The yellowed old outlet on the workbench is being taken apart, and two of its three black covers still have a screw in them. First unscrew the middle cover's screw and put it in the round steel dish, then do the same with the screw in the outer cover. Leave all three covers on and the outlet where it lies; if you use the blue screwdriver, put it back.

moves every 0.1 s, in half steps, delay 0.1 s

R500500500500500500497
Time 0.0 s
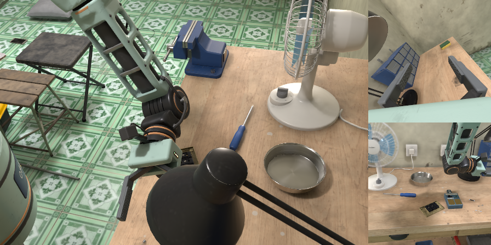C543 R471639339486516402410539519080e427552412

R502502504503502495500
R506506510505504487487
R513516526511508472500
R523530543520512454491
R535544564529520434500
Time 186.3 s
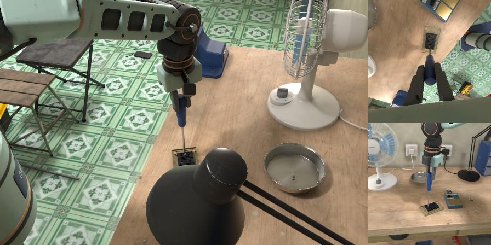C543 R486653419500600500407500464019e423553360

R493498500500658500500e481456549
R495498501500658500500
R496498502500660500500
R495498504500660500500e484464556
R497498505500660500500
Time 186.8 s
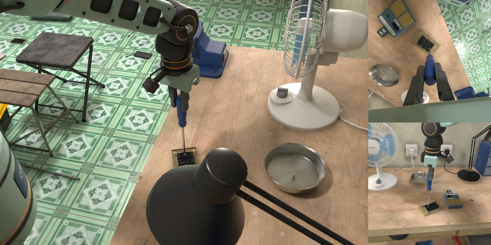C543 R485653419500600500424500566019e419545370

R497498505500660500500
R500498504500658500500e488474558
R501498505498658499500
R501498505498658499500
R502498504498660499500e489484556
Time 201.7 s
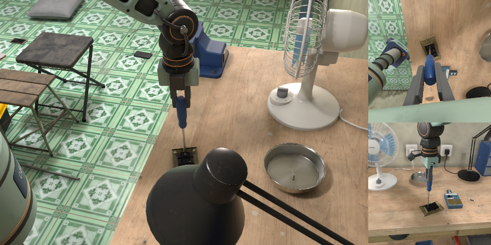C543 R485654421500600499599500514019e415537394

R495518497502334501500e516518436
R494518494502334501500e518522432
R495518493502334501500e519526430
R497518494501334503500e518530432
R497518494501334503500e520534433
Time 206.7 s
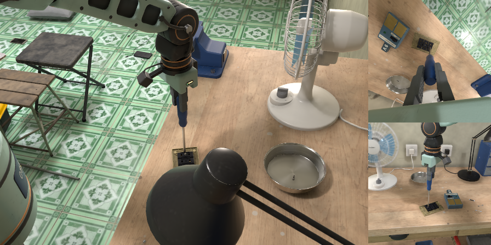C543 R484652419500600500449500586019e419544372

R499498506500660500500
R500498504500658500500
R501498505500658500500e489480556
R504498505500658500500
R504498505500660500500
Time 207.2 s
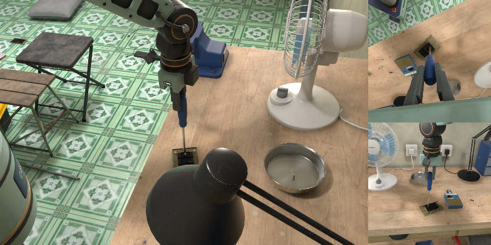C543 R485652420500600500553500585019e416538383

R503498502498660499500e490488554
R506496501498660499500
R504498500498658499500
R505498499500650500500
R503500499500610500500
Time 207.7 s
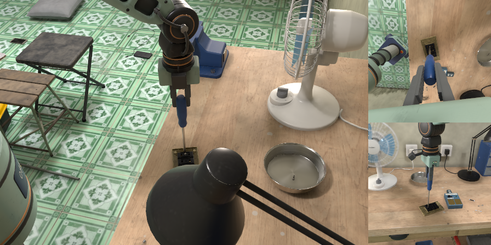C543 R486653421500600500598500482019e414536396

R503500499500564500500
R501508498
R500514500
hold
hold
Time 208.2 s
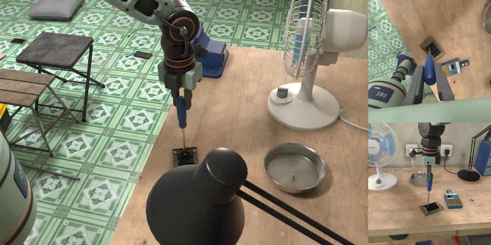C543 R486654421500600500590500455019e414536399

hold
R500514500500500500500
R499518502500492500500
R496520502500450500500e512508479
R495520501500402500500e513510461
R493520500500362500500e515512446
R492520498502342501500
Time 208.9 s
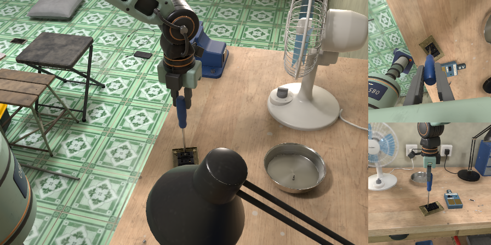C543 R486654421500600499596500473019e415536398

R492520498502334501500
R493520496502332501500
R496520495501332503500e519524435
R496520495501334503500e520528433
R497520494501334503500e521532431
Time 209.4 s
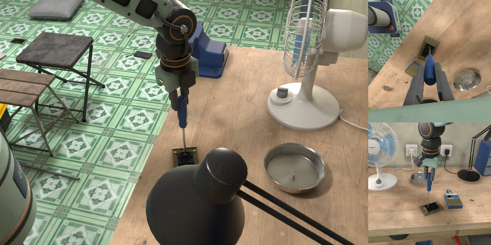C543 R485654421501600499568500573019e416538387

R498520492501334503500e521536431
R500520493501332503500e521538431
R500520493501332503500e523542432
R501520494501332503500e522546434
R501520494501334503500e523550437
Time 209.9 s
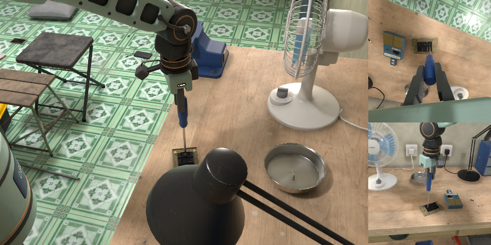C543 R485653420501600500464501593019e419543374

R503520495499334502500e523554437
R505520496499334502500
R505520496501332503500
R506520497501332503500
R505520499501332503500e523562448
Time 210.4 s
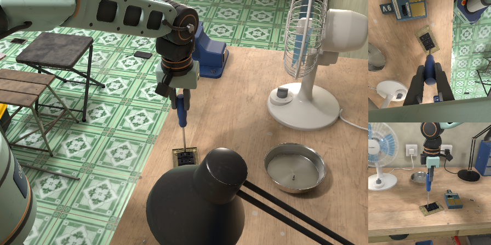C543 R485653419501600500400501508019e422551363

R504520500500334500500e523566451
R503520502500334500500
R503520502500334500500
R502520504501332503500e521564464
R502520504499332502500e521564468
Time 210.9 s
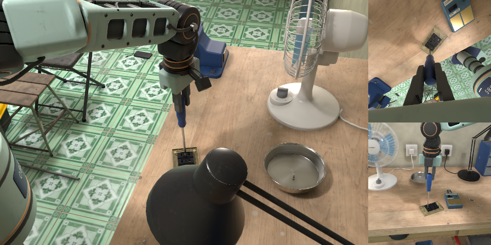C543 R486653420501600500449500414019e426561355

R500520504501332503500e519564467
R500520504502342501500e516560472
R499520502502384501500
R499520502502432501500
hold
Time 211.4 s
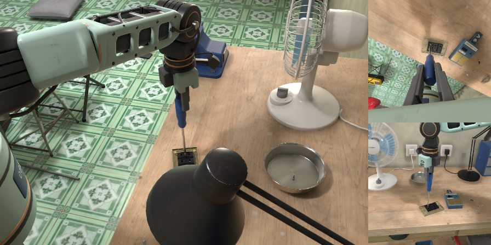C543 R486653421500600500551500414019e429571350

hold
hold
hold
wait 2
R501520498500514500500
R501520498500526500500
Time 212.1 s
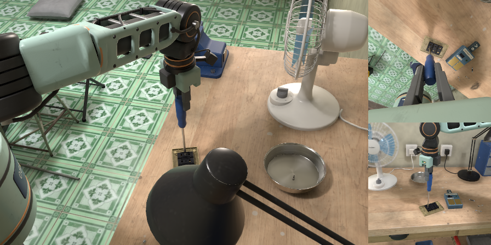C543 R486653421500600500561500421019e429572349

R501510498500526500500
R501502498
R501494498
R499490497501510498500
R500490496501548498500e493484500
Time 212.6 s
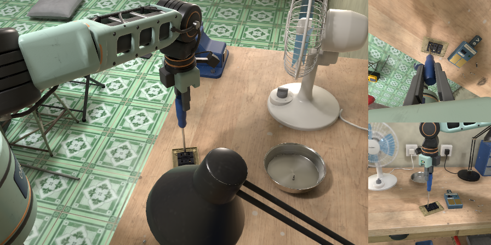C543 R486653421500600500551500414019e429571350

R500492496501596498500e491472508
R500496493500634500500e488462516
R500498493500652500500
R497498494500658500500
R496498495500660500500e484448532
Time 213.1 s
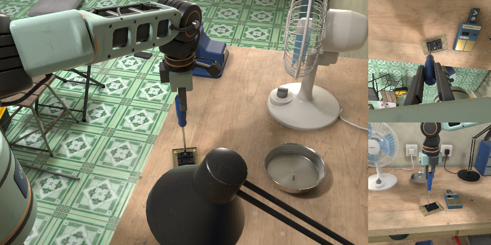C543 R486652420500600500482500402019e426563353

R496498495500660500500
R496498495500660500500e483452534
R495498497500660500500
R494498499500660500500
R496498500500660500500e482452547
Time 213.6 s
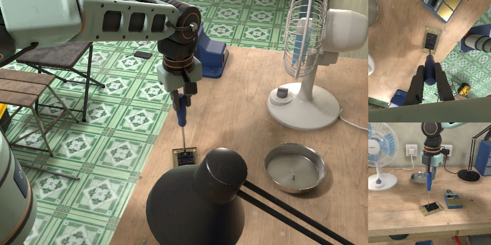C543 R486652419500600500408500461019e423555359

R495496501500660500500
R495498501500662500500e483458550
R495498501498662499500
R495498504498660499500e484464556
R497498505500660500500
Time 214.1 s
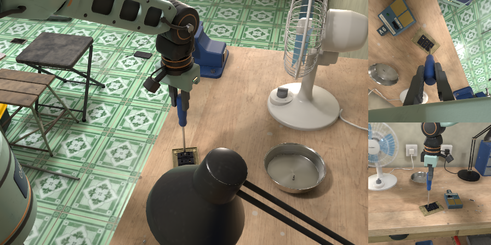C543 R485652419500600500423500564019e420546369

R497498505500660500500
R500498504500660500500e486472557
R501498505500660500500
R501498505500660500500
R502498504498660499500e488480558
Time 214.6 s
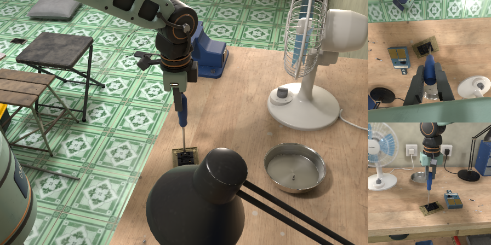C543 R484652420500600500522500598019e417540380

R504496505498660499500
R505498503498660499500
R506498501501660498500
R504498500501660498500e492492551
R504498500500652500500
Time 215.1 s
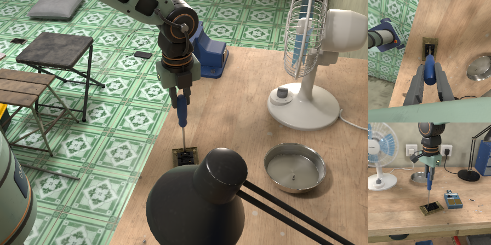C543 R485652421500600500597500525019e415536392

R503498499500612500500
R503502499500564500500
R500508500
R499514497
R500512500500502500500
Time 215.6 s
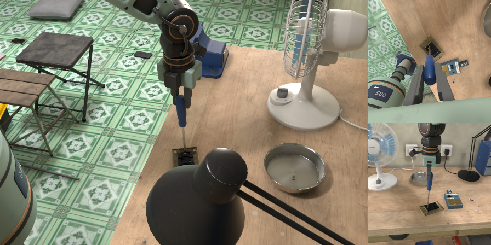C543 R486653421500600500590500456019e414536398

hold
hold
hold
R499512502
R499518502500492500500
R496518502500450500500
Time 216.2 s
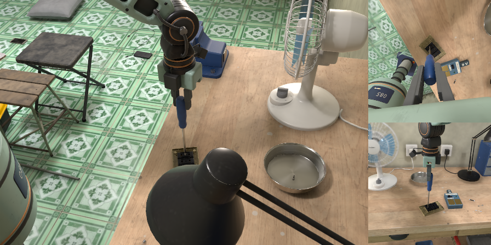C543 R486653421500600500589500455019e414536399

R495520501500400500500e514510464
R493520500500360500500e515512446
R493520500502342501500
R492520498502336501500
R495520497501334503500
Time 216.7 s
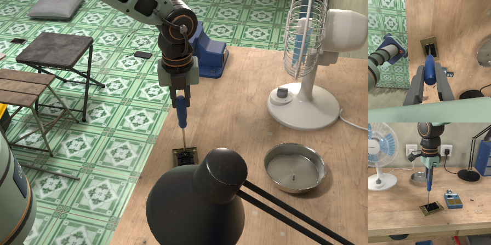C543 R485653421501600499599499514019e415537393

R494520494501332503500e519524435
R496520495501332503500e519530430
R497520494501332503500e520532429
R498520492501334503500e519536430
R500520493501334503500e521538431
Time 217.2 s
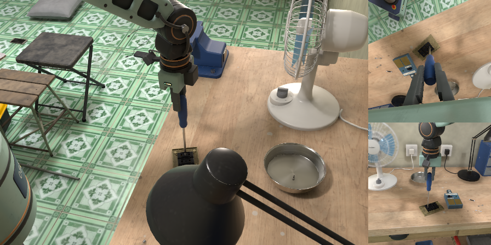C543 R484653421501600499530500595019e417540381

R501520491501334503500e523542432
R502520492501332503500e522546434
R504520493501332503500e524550435
R503520495499332502500e523554437
R505520496500334500500
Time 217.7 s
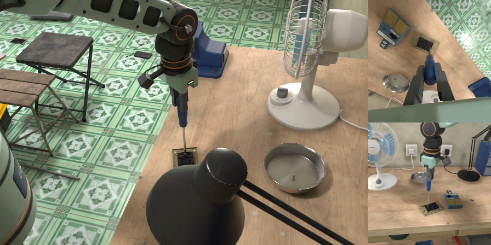C543 R485653420500600500427500569019e420546369

R505520496500334500500
R505520499502334501500e524560447
R507520500501332503500e524564449
R506520501499332502500e525566452
R505520503500332500500e522566457
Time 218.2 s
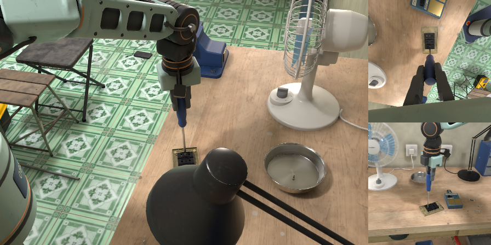C543 R486653419500600500407500464019e424555359

R503520502502334501500e520564461
R503520502502334501500e519564463
R502520504502334501500e519562467
R500520504502332501500e516560468
R500520504502340501500e516558472
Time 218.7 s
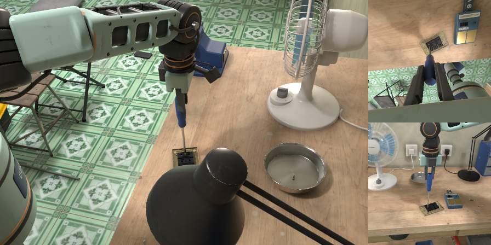C543 R486653420500600499492499400019e427566352

R498520503502382501500e512546479
R499520502
hold
hold
hold
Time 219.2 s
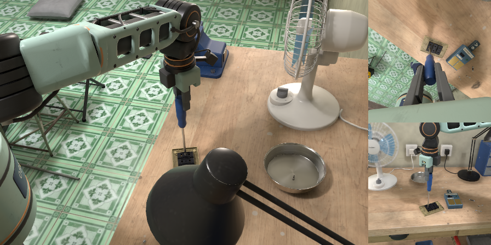C543 R486653421500600499560499420019e429572349

hold
R501520498502512501500
R501518498503524499500
R501510498501526498500
R500502500
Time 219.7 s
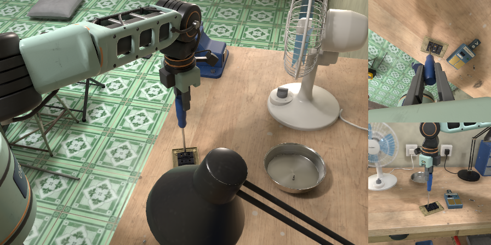C543 R486653421500600500555500416019e429572349

R500494500500508500500
R501490498500510500500
R502490497500548500500e494486503
R501492494500596500500e491474508
R500496493500634500500e487462515
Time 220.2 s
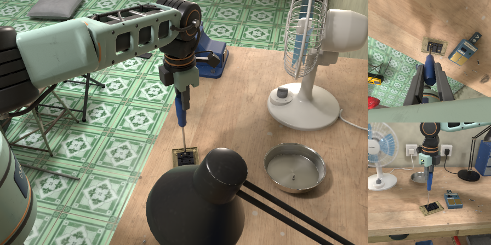C543 R486652420500600500540500408019e428570350

R500498493500652500500
R497496494501658498500
R497498494501660498500e483448529
R496498495500660500500
R496498495500660500500
